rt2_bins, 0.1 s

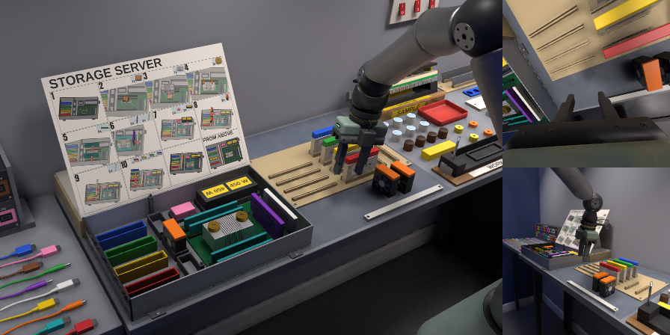R 525 16 97, -3 19 -98, -29 -94 -17, 44. Camera -227 790 825, 68 -46 -57, -53 -85 4

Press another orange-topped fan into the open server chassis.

0 126 112 127 122 121 138 164
